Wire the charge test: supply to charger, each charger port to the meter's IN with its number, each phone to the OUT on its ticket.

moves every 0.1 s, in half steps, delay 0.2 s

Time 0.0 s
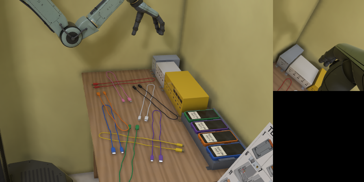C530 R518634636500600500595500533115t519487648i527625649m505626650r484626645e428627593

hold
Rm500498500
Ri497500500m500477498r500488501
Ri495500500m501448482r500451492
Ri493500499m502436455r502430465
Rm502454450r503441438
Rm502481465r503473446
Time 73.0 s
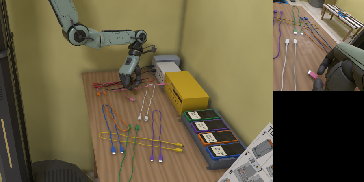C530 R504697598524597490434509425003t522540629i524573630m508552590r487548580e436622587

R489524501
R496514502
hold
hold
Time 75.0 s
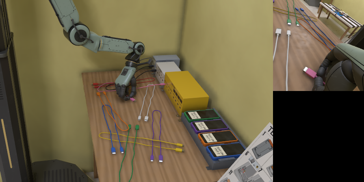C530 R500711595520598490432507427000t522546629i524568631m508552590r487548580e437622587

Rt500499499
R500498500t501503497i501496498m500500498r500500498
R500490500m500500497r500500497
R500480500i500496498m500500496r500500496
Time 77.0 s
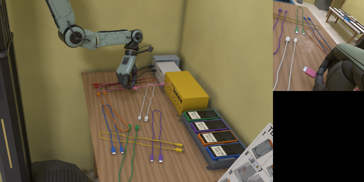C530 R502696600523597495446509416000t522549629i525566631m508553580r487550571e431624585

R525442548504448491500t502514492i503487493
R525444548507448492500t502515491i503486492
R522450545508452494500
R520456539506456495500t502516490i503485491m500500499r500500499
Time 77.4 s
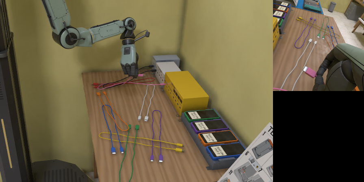C530 R508683611529595509483514402000t522549629i525566631m508553579r487550571e425626584

R519462531504464495500
R513470525504472495500t503517489i503484490m500500499
R510478519505478497500
R507484514504486498500t503518488i503483489m500500499r500501499
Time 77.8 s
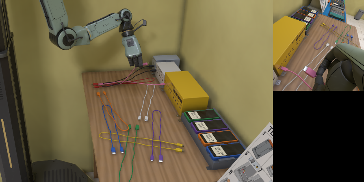C530 R512673620527594522517518403000t522550629i526566631m508553579r487550570e422626582

R504490507502492499500
hold
Rt503520487i504482488m500501499r500500499
hold
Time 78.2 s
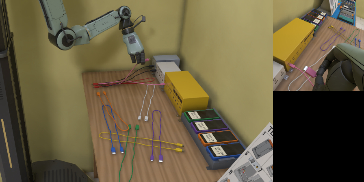C530 R513671622526593526524520405000t522550629i525565631m508554577r487551568e421627582

hold
R500508500e500508500
R500522500e500522500
R500536500e500536500
R500548500e500542500
R500552500e499542498
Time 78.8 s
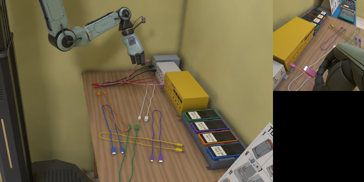C530 R513673622526593526524520405000t522550629i525566631m508554577r487551568e421629582

R500544500e500540500
R500538500e500540500
R500538500e500540500
R500540500e500540500
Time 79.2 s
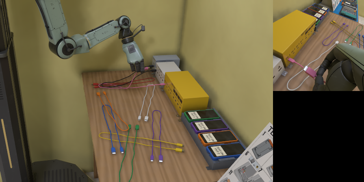C530 R513685622526593526524520405000t522550629i525566631m508554577r487551568e421640582

R500534500e500540500
R500522500e501534502
hold
hold
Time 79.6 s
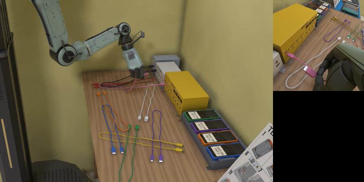C530 R513692622526593526524520405000t522550629i525566631m508554577r487551568e421647582

hold
hold
R500494513
R502484530
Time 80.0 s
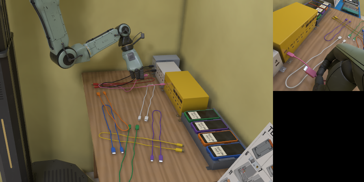C530 R513693622526593526524520405000t522550629i525566631m508554577r487551568e421649582

R503474548
R504468563
R505462579
R506464585
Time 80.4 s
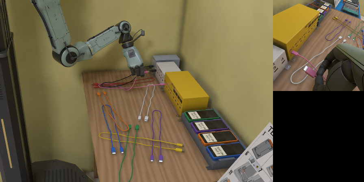C530 R514689630526593526524520405000t522550629i525566631m508554577r487551568e426647588

R510500571
R516544548
R520566526
R523566508
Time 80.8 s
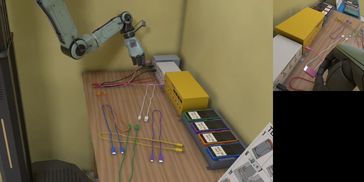C530 R516686647526593525524519405000t522550629i525566631m508554577r487551568e433643599

R526554502
R527540504
R524528503
R520516503
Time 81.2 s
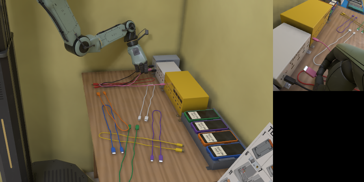C530 R521698650526593526524520405000t522550629i525566631m508554577r487551568e435641601

R510506502
hold
hold
R503498501493500513500
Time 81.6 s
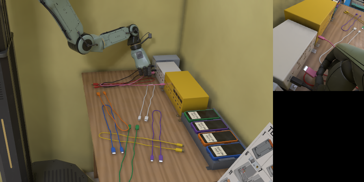C530 R525702650525593526524520405000t522550629i525566631m508554577r487551568e438639603

R506496503487498527500
R509494504488498529500
R506494503490498523500
R505494502494498514500
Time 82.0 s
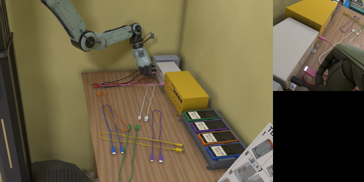C530 R525702650516596522523518404000t522550629i525566631m508554577r487551568e443636606

R507496501498500505500
R506500499
R507500501
R510500502
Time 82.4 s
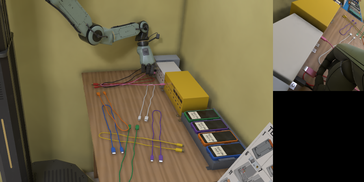C530 R526701651505598517522516404000t522550629i525566631m508554577r487551568e450630611

R510500502
hold
hold
R505496502498496501500
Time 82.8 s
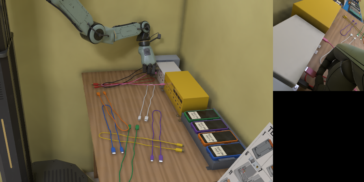C530 R528701651504598517521516404000t522550629i525566631m508554577r487551568e452629612

R510496502497492504500
R515494503499494503500
R521494505
R525494505500498500500
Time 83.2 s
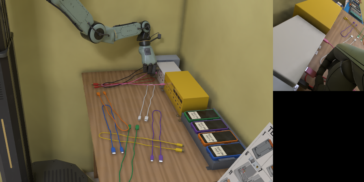C530 R528701651502599516524515404000t522550629i525566631m508554577r487551568e452628612

R526496507
R522494507
R518494504t505520486i504480487m500500499r500501499
R508496503
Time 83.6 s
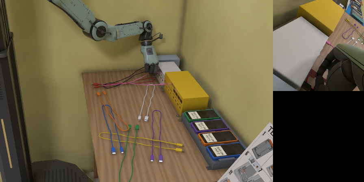C530 R530701651501599515525515404000t520550629i525566631m508554577r487551568e455626614

R501498502
R500500500
hold
R501498502
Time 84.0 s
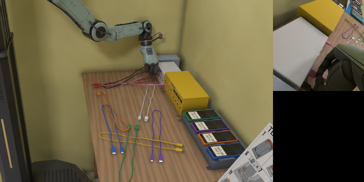C530 R530701651502599516525515404000t521550629i525566631m508554576r487552567e454627613

hold
hold
Rt504514491i503486491m500499503r500498503
Rt502501496i500498496m500499507r500498506
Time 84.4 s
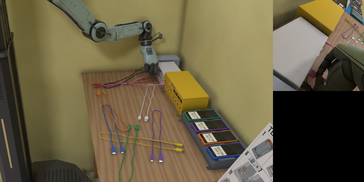C530 R530701651502599516525515404000t521550629i525566631m508554576r487552567e454627613

Rt502491500i500506499m499499511r500497509
Rt501490500i499508500m499499509r500499507
Rt501491501i499508501m500500506r500499506
Rt500496500i499505501r500499504
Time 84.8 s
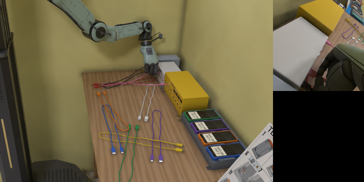C530 R530701651502599516525515404000t522543629i524570630m508552587r487549576e454627613

Rt500499500i500501500m500500502
Ri500499500r500500501
hold
R499498498
R495488496504500498500i500499500
R492476493507500496500
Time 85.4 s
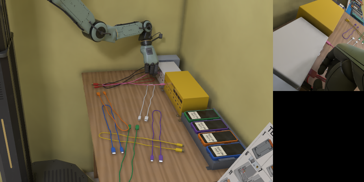C530 R530701651502599516525515404004t522539629i524574631m508552590r487548580e454627613

R483468489510498493500
R473464487511494492500
R465472485510480493500
R459484483504458495500
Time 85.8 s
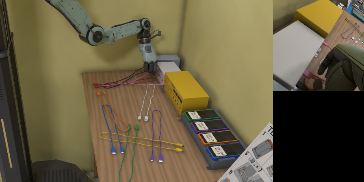C530 R528696650505598521527519405004t522539629i524573631m508552590r487548580e449632608

R455494483501444497500
R455500483499438498500
R458504484497438499500i500501500
R459504486497438499500
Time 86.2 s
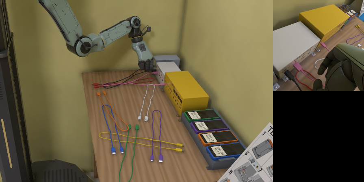C530 R519691647502597526552521417004t522539629i524573631m508552590r487548580e436642597

R459504486497438499500
R460504485497438499500
R460502485499440498500
R460502485499440498500
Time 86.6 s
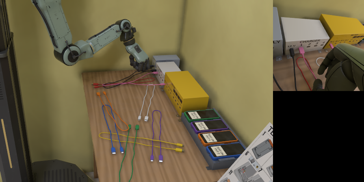C530 R508692643489597521588519456005t522539629i524574631m508552590r487548580e421649583

R459502486499438498500
R459502486501438497500
R459502487501440497500
R459502487499440498500
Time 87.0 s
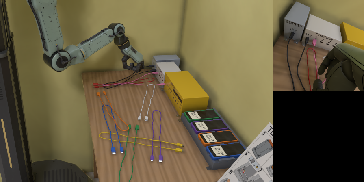C530 R498693639483598513599517501005t522539629i524574631m508552590r487548580e412651573

R459502487499438498500
R461502486501438497500
R459504486501438497500
R459504487501438497500
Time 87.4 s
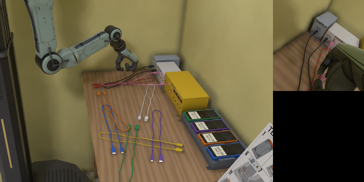C530 R490693637481598505590515541005t522539629i524574631m508552590r487548580e407651570

R459504487502438499500
R459504487502440499500
R459506487502440499500
R458506488502438499500
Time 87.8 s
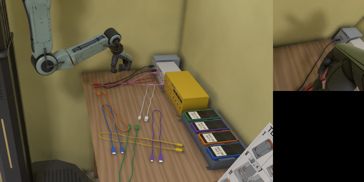C530 R480694633484599496556512582005t522539629i524574631m508552590r487548580e402651567

R457506487502438499500
R459508486500438500500
R460512489501442502500
R466514491501448502500
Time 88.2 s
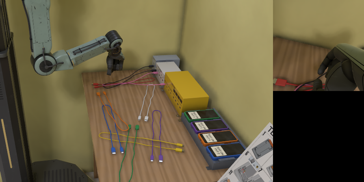C530 R471695630489599491513510599005t522539629i524574631m508552590r487548580e403651567

R470516491501456502500
R476520492501464502500
R481524494501474502500
R487526498501484502500
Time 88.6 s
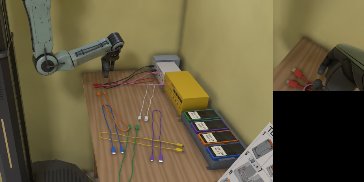C530 R464698628493599489479509597005t522539629i524574631m508552590r487548580e404651568

R495520498500492500500
R499508498
hold
hold
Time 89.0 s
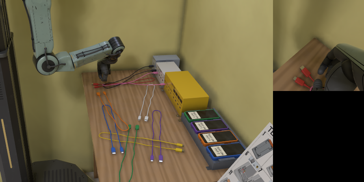C530 R461703628494599489465508593005t522539629i524574631m508552590r487548580e404651568

R494512501
R488524504
R488528504
R492528502
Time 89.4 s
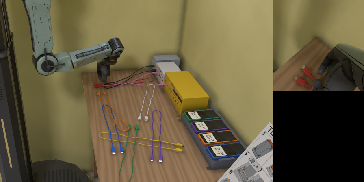C530 R460705628494599489465508593005t522539629i524574631m508552590r487548580e404651568

R496524500
R498516501
hold
R500502500
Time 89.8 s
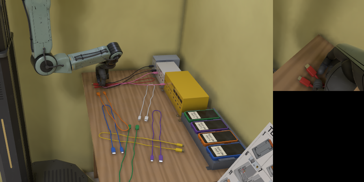C530 R459710628494599489465509593005t522539629i524574631m508552590r487548580e402651567

Rt500502500i500498500
Rt500505500i500495500
hold
Rt500504500i501495500
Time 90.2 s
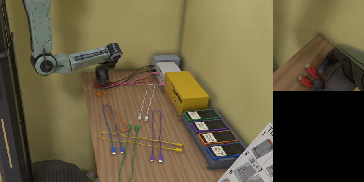C530 R459711628494599489465508593003t522540629i524573630m508552590r487548580e402651567

Rt500503500i501495500
Rt500503500i501495500
Rt500504500i500495500
Rt500504500i500495500
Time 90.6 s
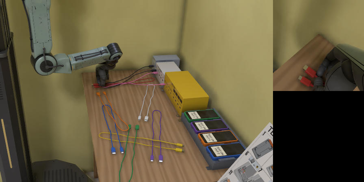C530 R459711628494599489465508593000t522545629i525567631m508552590r487548580e402651567

R498498501t500504500i500498500
R500490500t501504498i501496498m500500499
R500480500t501505497i501495497m500500498r500500498
R500468500m500500497r500500497
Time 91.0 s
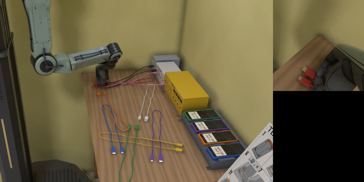C530 R459710628494599489465509593000t522547630i525564632m508552590r487548580e402651567

R500462500m500500497
R500466500
R500476500
R500488500r500501499
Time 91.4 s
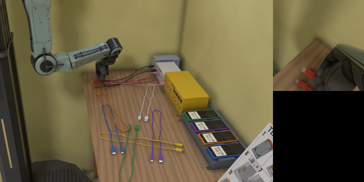C530 R459703628494599489465508593000t522547630i525564631m508552586r487548577e402651567

hold
hold
R506488499500508500500
R513478500499518503500m500500499
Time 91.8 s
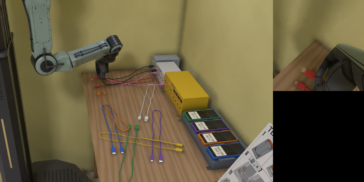C530 R459701628494599489465508593000t522547630i525564631m508552586r487549576e403651567

R521476500499532503500
R528478501499542503500
R532480501499550503500
R537484501499558503500
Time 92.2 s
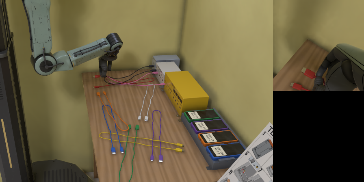C530 R463696628489599490487508599000t522547630i525564631m508552585r487549576e402651567

R538486500499560503500
R538486500499560503500
R539486502502560504500
R537488501502558504500
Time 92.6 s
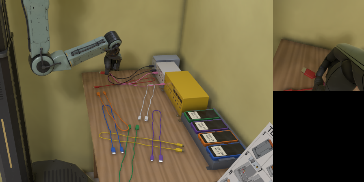C530 R470693628484599495526509596000t522547630i525564631m508552585r487549576e400651566

R537490501501560502500
R537490501501560502500
R537490501503560501500
R537492501503560501500
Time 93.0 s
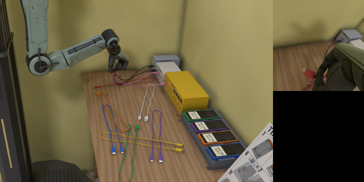C530 R480690629480598506571510570000t522547630i525564631m508552585r487549576e397651565

R537492501503558501500
R538492503503560501500
R536492504503560501500
R536492504503560501500
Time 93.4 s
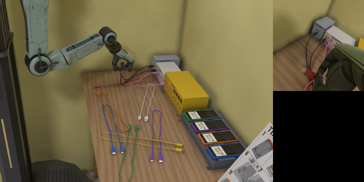C530 R488688630484597517594510531000t522547630i525564631m508552585r487549576e398651564

R538492503504560500500
R535492502504560500500
R536492504502560499500
R536492504502560499500
